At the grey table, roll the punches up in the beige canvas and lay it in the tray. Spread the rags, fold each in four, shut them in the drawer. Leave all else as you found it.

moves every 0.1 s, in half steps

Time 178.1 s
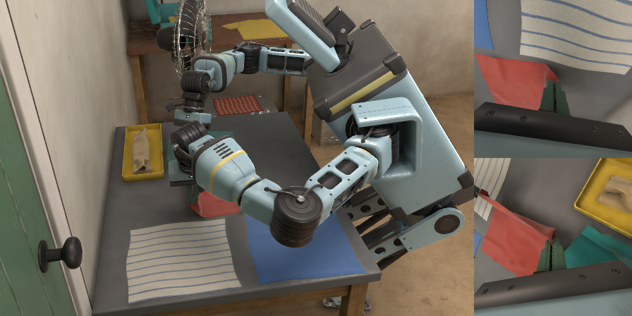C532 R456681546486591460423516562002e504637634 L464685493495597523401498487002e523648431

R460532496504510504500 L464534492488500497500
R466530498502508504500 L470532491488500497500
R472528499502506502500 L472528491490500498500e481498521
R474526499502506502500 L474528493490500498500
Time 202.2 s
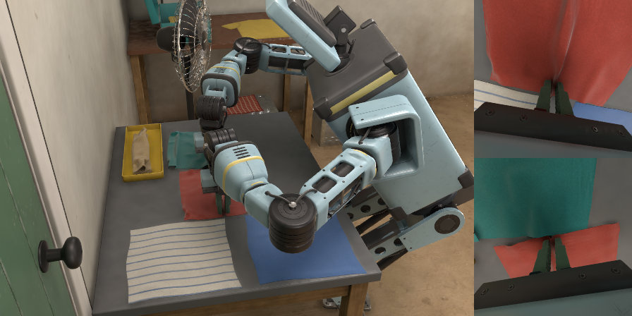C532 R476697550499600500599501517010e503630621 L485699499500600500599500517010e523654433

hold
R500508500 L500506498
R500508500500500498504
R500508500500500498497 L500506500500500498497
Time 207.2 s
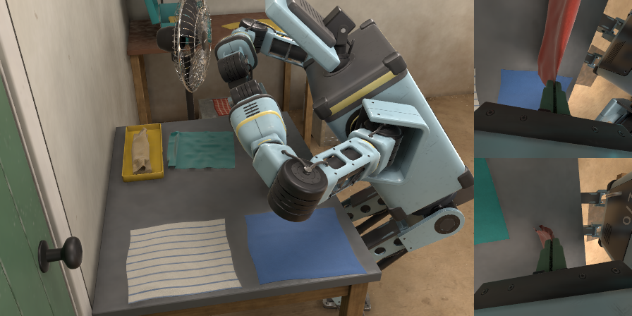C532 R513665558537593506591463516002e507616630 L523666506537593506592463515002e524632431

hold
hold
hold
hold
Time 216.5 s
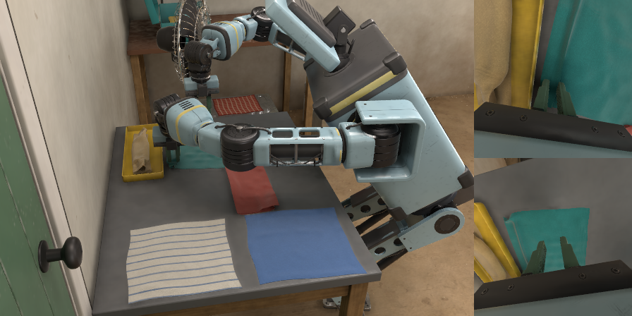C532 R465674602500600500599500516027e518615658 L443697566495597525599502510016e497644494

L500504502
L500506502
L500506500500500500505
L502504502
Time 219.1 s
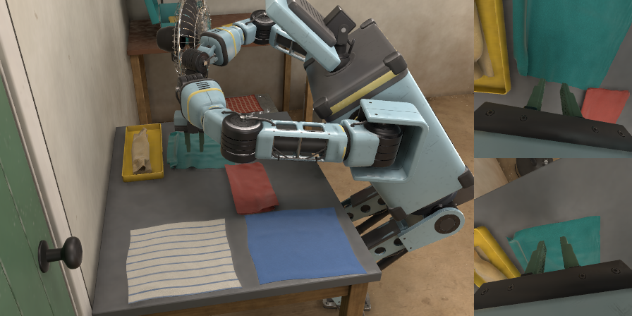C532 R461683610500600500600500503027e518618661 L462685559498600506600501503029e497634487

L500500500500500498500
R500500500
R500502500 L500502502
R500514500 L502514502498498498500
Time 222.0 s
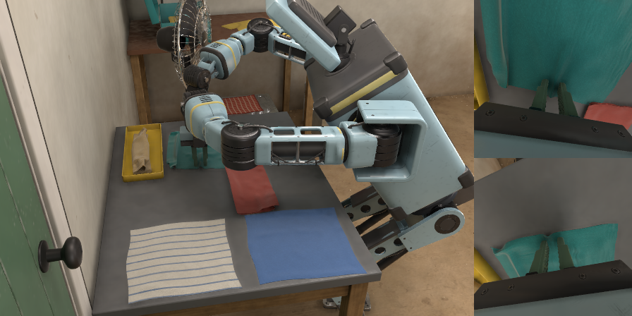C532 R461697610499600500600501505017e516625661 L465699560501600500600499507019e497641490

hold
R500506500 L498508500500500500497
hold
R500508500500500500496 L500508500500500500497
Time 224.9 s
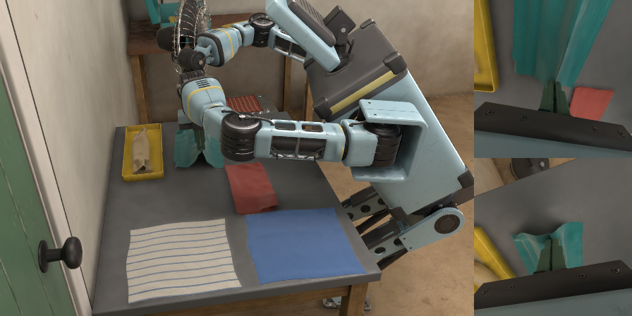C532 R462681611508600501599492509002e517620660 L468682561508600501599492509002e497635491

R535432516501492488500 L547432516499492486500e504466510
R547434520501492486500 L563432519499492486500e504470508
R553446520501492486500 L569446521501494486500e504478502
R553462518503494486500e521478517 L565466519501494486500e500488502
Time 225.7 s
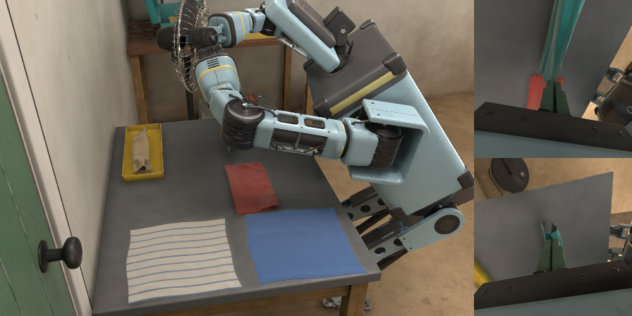C532 R482665618524597503596476516002e526613669 L491666568524597504596476516002e498628493

R553500514502500492500 L555500514500500492500
R555500514502500492500 L555502514502500492500
R557500514502500492500e527496525 L555502514502500492500
R557500514502500492500 L555500514502500492500
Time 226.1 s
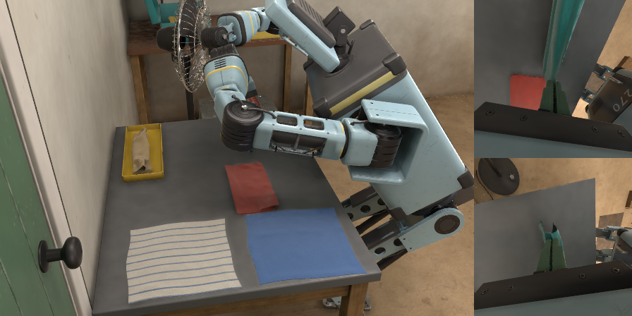C532 R495665621530595505594470516002e532613675 L505666572530595505594470516002e498629494

R561500513502500492500 L557500512502500492500
R557502512502500492500 L550502510500500492500
R534502506 L530500507
R510500504
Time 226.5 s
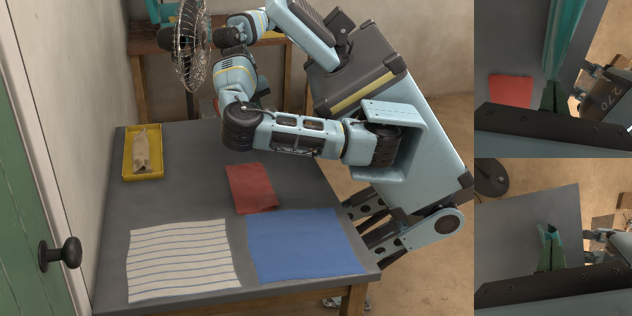C532 R506665624534594505593466516002e537614680 L515666574534594505593466516002e498630496

L500500498
hold
hold
L500500500
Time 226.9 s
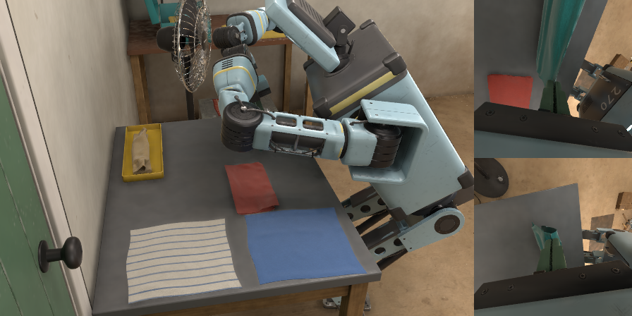C532 R506665624534594505592465516002e537614680 L515666574534594505593465516002e498631495

hold
hold
hold
hold
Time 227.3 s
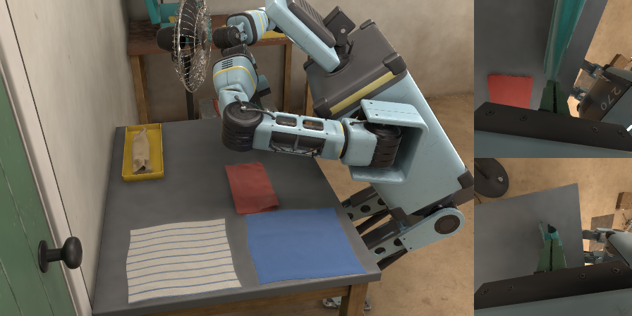C532 R506665624534594505592465516002e537614680 L515666574534594505593466516002e498631495

hold
hold
hold
hold
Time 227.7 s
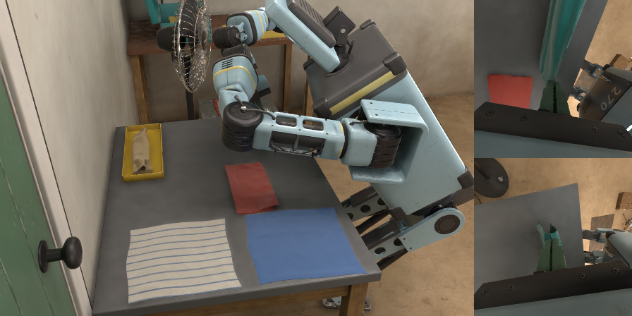C532 R506665624534594505592465516002e537614680 L515666574534594505593466516002e498631496

hold
hold
hold
hold
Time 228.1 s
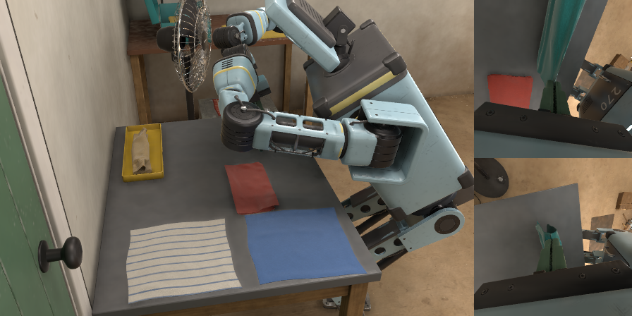C532 R506665624534594505592465516002e537614680 L515666574534594505593466516002e498631496

hold
hold
hold
hold
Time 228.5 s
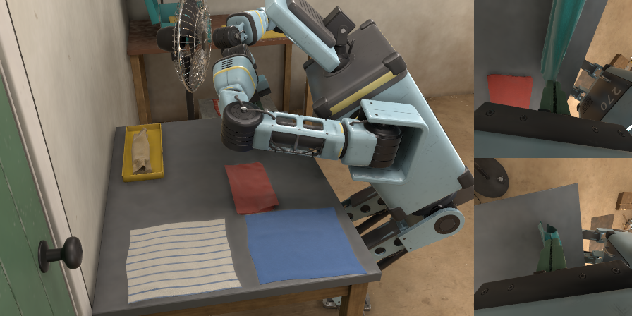C532 R506665624534594505592465516002e537614680 L515666574534594505593466516002e498631496

hold
hold
hold
hold
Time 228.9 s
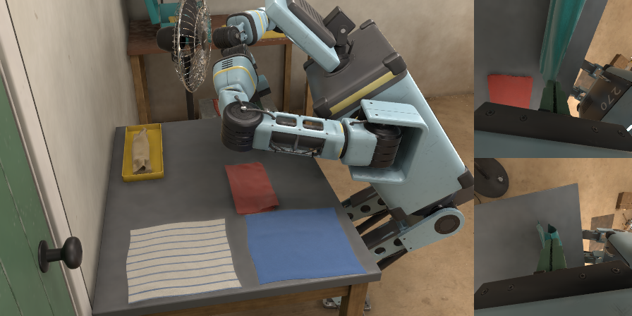C532 R506665624534594505592465516002e537614680 L515666574534594505593466516002e498631495

hold
hold
hold
hold
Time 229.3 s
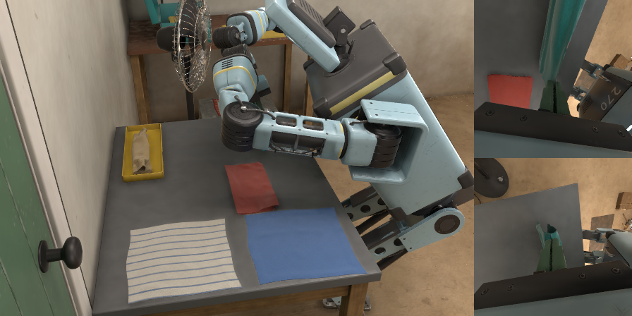C532 R506665624534594505592465516002e537614680 L515666574534594505593466516002e498631495

hold
R498510498502500498500 L498510500502500498500e500500496
R494522498 L494520498502500496500
R490526496502500496500 L488524497502500496500
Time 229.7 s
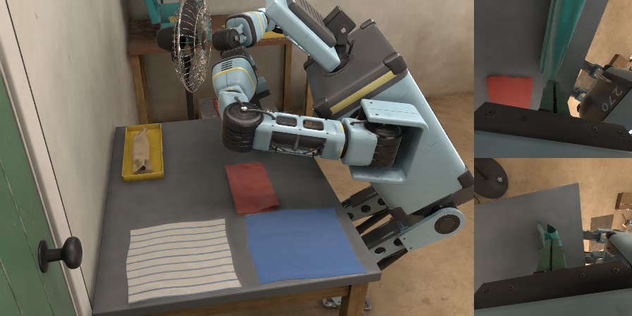C532 R505667624535593506592464515002e536614679 L515668574535593506592464515002e498631495

R486526497 L484526499502500496500
R480526497502500494500 L480526497502500492500
R474528495502500490500 L474528495502500490500
R466530494501500488500e463508468 L466530494501500488500
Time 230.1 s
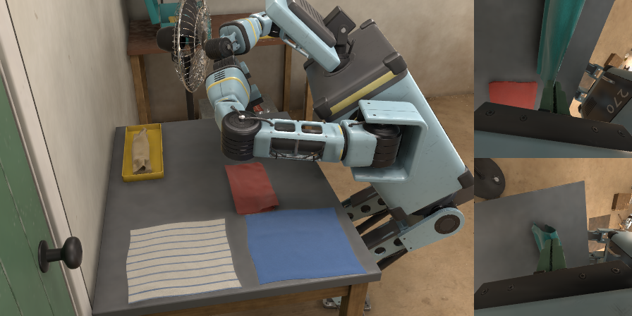C532 R501673623540591507590459515002e531617676 L510674573541591507590459515002e497637494

R460532494501500488500 L462530492501500488500
R460532494503500488500 L460532492501500488500
R460532494503500488500 L460532492502500490500
R462532494502498490500 L462532494502500490500
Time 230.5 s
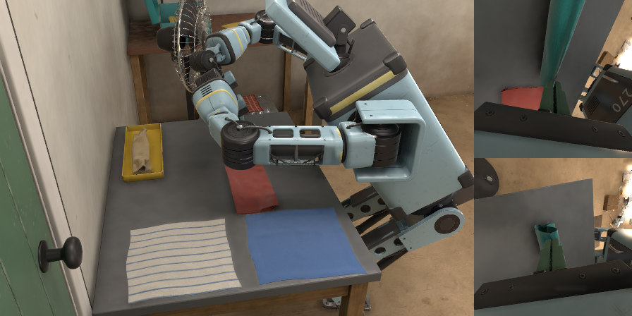C532 R493679621548587508586451514002e522620667 L502680572548587508586451514002e497643494

R464532494502500490500 L464532494502500490500
R464534496502500490500 L464532494502500490500
R464534496502500490500 L464534494502500490500
R468532495504500492500 L468532493502500490500
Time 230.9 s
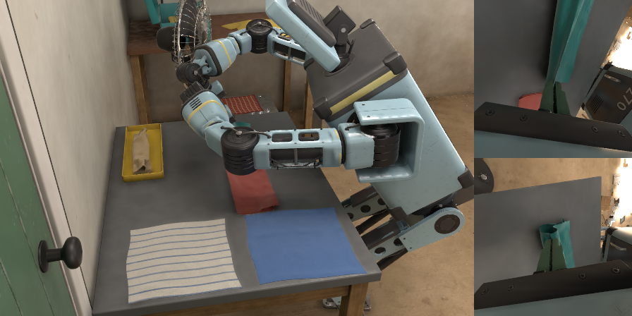C532 R484687620556582509581443514002e514627659 L493688570556582510581443514002e497649496

R474528495504500492500 L474528495502500490500
R478524497502498494500 L480524495
R482522499 L482522497500500498500
R486518499500500498500 L486518497500500498500
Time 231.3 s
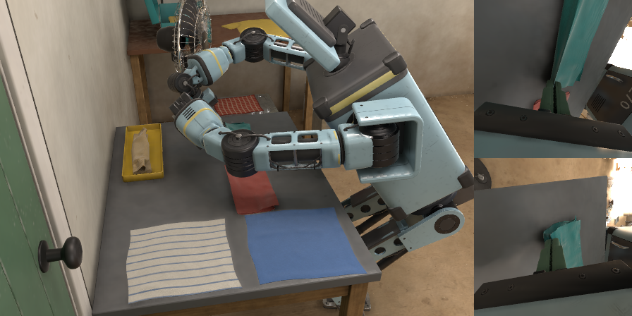C532 R479692619560579511578439513002e510632652 L488693569560580511579440513002e498652499

R488514499 L490514498
R494510498 L494508498500500498500
R498504498500500500490
hold
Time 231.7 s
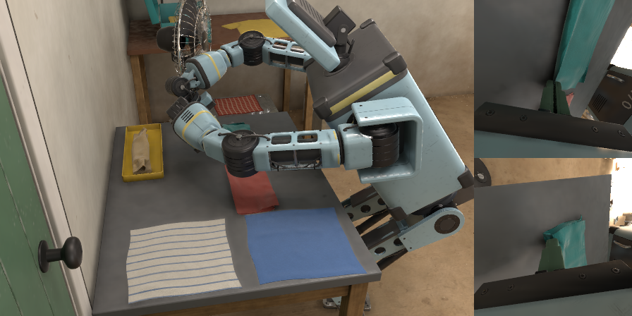C532 R477695619561579510578439513000e509634650 L486696569561579510578438513002e498653501

hold
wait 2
R498496500500500500511 L498498500500500500510
R496494498 L496498500500500500509
R498494498 L496498500
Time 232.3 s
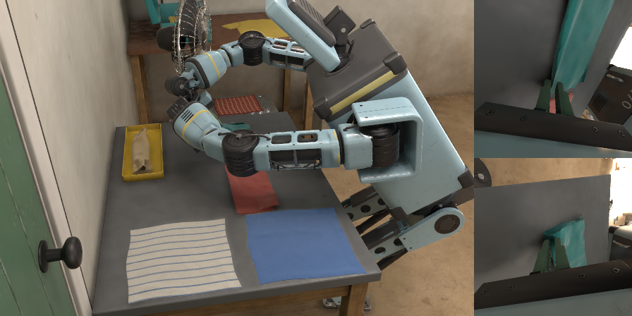C532 R476694618561579510578439513011e509633649 L486696569561579511578438513011e498653501

R500498500
hold
hold
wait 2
R494496498498500508503e502486504 L496494500498500508503e496484496
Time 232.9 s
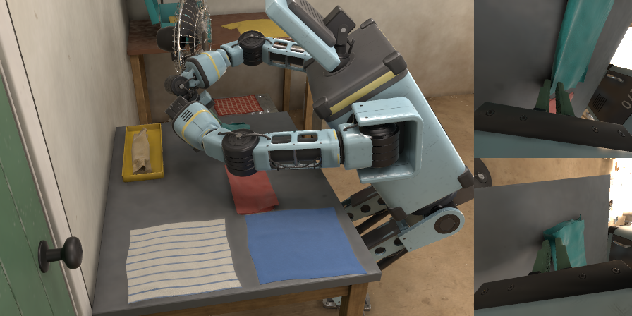C532 R476694618561579510578439513011e509633649 L486696569561579511578438513011e498653501

R488490499497500514507 L490488498497500516506
R486482499497500518500 L486482497497500518500
R486478497497500520503 L486478495497500520504
R488470493497500524500 L487468483495500524500
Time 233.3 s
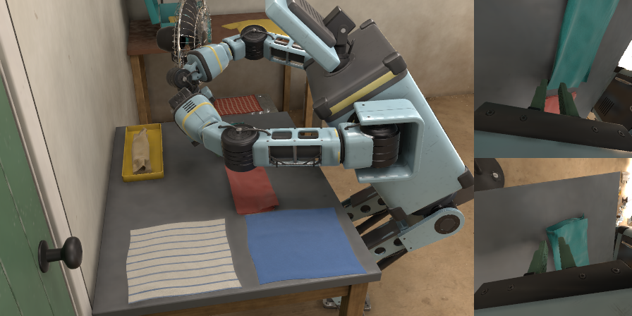C532 R474691618550586508585449514021e511628653 L483692568550586508585450514021e497647499

R487460487495500530503 L489458466493500530503
R489454480493500532500 L490454450494500534500
R491456476493500532500 L491456440495500532500e503452430
R487464471493502522500 L489464436497500522500
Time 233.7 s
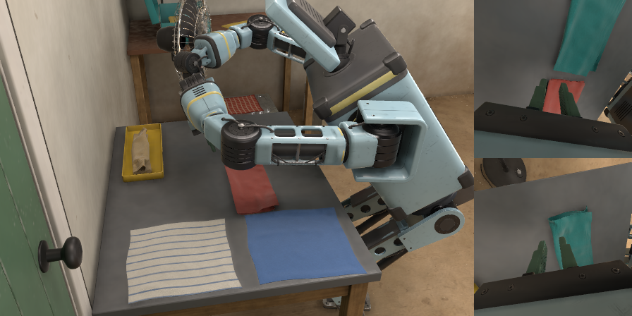C532 R471681614528596505595472516024e516620659 L481683558527596505595472516024e497637486

R487474469491502512500 L489474436497500512500
R484482463488500509500 L489480434498502508500
R484482459488500507503 L491482434498502508500
R484482453488502507500e493488480 L491482432498500510500
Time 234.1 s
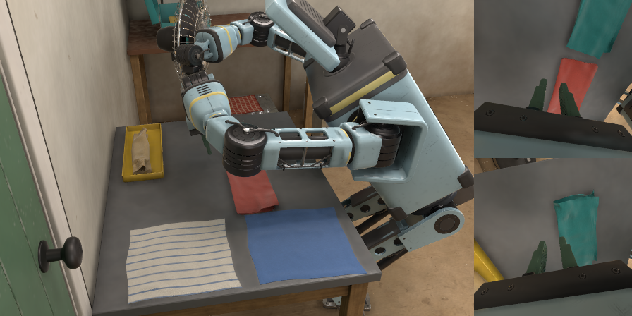C532 R468676606520598497597481517026e516619657 L479678544519598503597481516024e500634472

R484484449488502509500e491490478 L489482430498500510503e519484439
R481486443488502509500e489496476 L489484426498500508500e521482441
R481488439488502509500 L491486424496500508500e525490439
R479488435488502509500 L491488422496500508500
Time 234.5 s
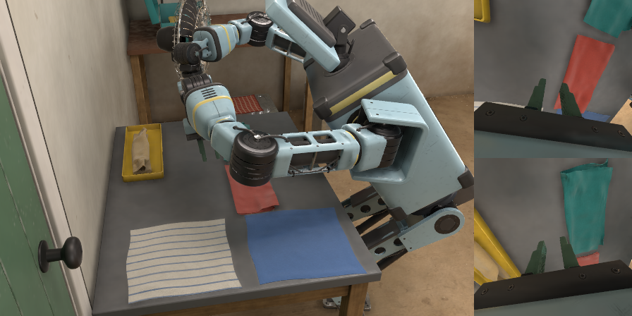C532 R465673595515598489598487517027e513617652 L477674530512599502598488516027e505631459

R479490429488502509500 L490490418498500508500
R479492425490500508500 L490492414498500510500
R476494421490500508500 L490492412498500510500
R476496415488502509500 L490494410498500508500e543498438
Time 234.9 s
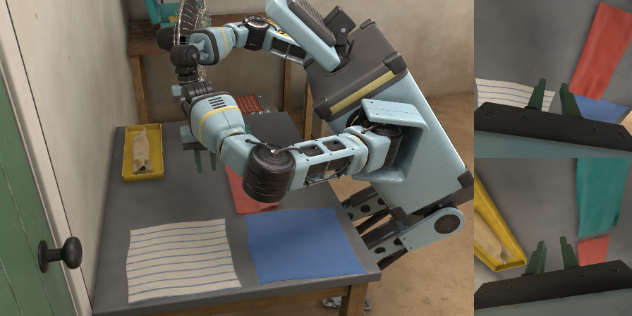C532 R460671579509598481598495517027e509618642 L474672511505600501599495516027e512632445

R476498417488502507500 L490498414498500508500
R486498449492500504500 L494498446
R495498484
L500500502
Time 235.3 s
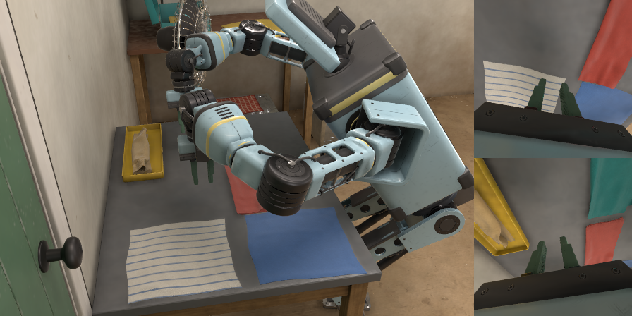C532 R456670565505597475599500517027e507619635 L473672497500600500599500516027e518632437

hold
B500500501
B500500509
B500500524
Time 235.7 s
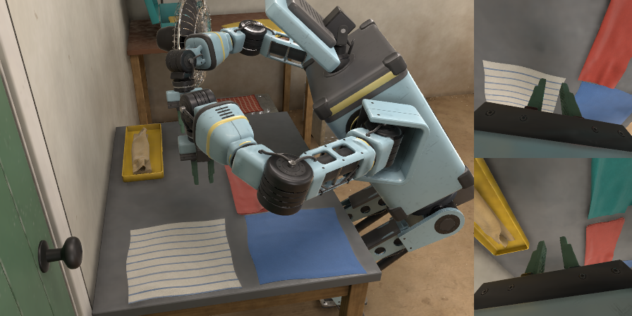C532 R456670564505597474598500518027e506619634 L473672496500600500599500517027e519632436

B500500540
B500500553
B500500562
B500500566
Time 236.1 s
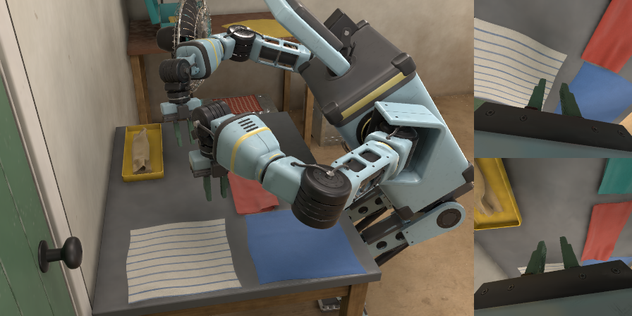C532 R456670541509597476594500533027e495619618 L484672476500600500595500532027e538632424

R500500500 B500500565
B500500559
B500500550
B500500537
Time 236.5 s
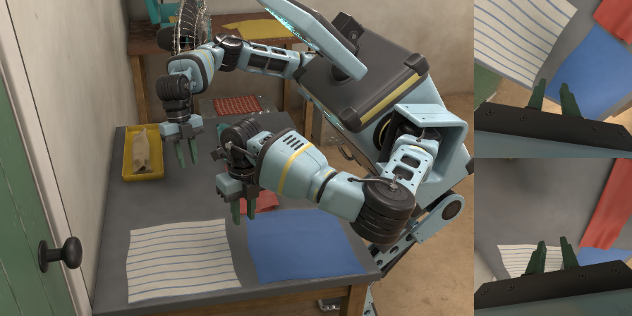C532 R461670514513597478587500550027e485619597 L500672455500600500587500549027e563632414

B500500520
hold
hold
R495510479498508499503 L469510485500508500503 B500500500
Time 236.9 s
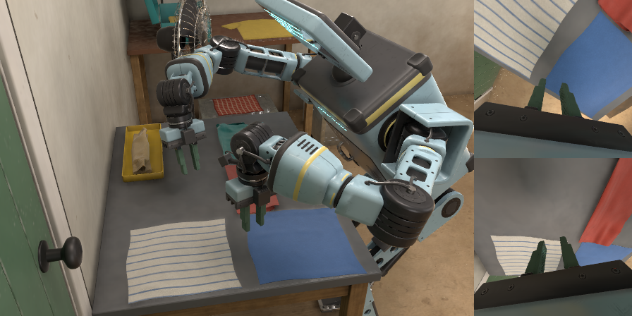C532 R463670509514597478585500552027e484619593 L503672452500600500585500552027e568632413

R487522457496518499500 L439522468500516500500
R484530448496520499500 L429528462500520500500
R484528450496520499500 L428526464500522500500
R485524452496520499500 L430524465500520500500
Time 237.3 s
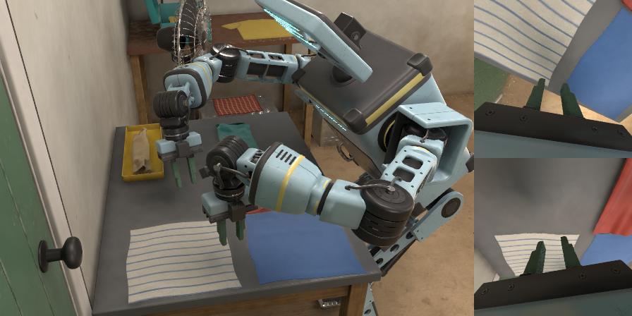C532 R460676499512596474591500540030e485623584 L489677444500600500592500540030e560635417

R485524452494520500500 L429526462500520500500e455502533
R485524452494520500500 L429526462497520501500
R485526452496522499503 L428524464499520502503
R485526452496520499500 L430524465500520500500
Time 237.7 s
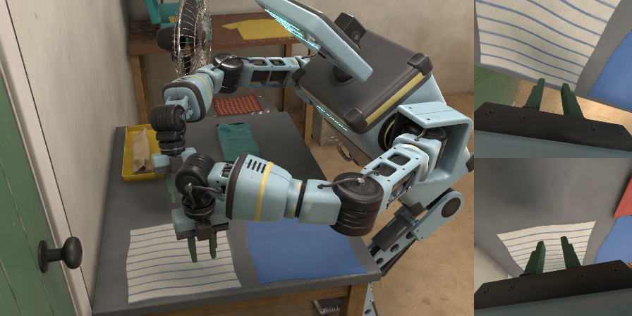C532 R456681488508595469597500525031e487628574 L474682436500600501597499525033e549636426

R486524455496518501500 L434522466500518500500
R491514471497512501500 L459516479499512502500
L486506493
hold
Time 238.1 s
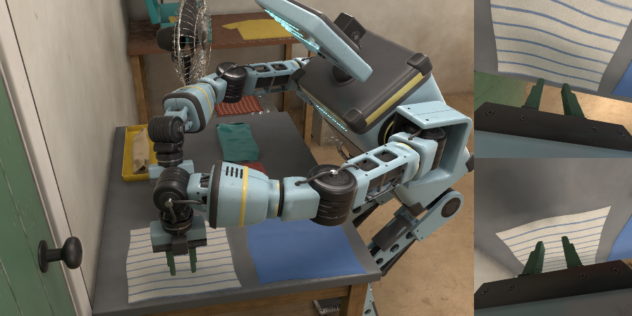C532 R455684482506594466599500517033e490632567 L464686432500600501599500516033e541637434

hold
hold
hold
hold
R500510500 L498512499
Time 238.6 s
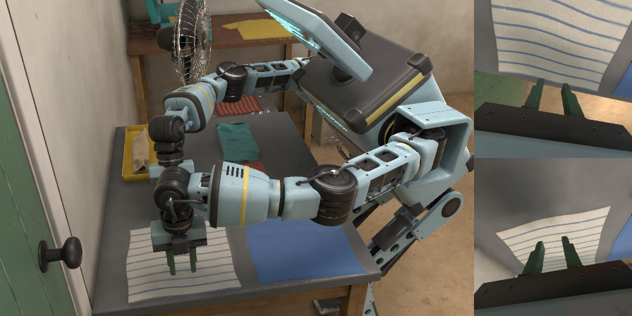C532 R455684482505594466599500517033e490631567 L464685432500600500599500517033e541637434

R500522500 L498524499
R500528500 L500530500
R500526500 L500528500498500499500
R501526498 L500528500
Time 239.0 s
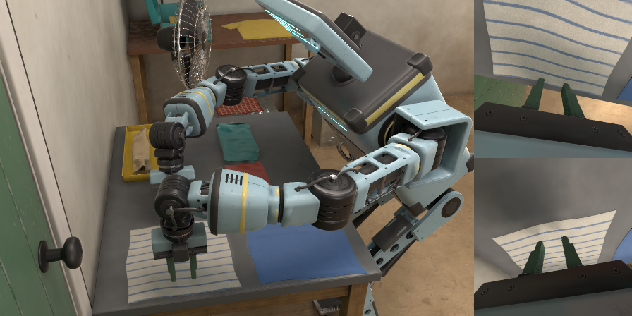C532 R454689482505594466599500517033e489634567 L464691432500600500599500517033e541640434

R501528498 L497528501
R500528500 L498530499
R500524500 L500528500
R500514500 L500516500
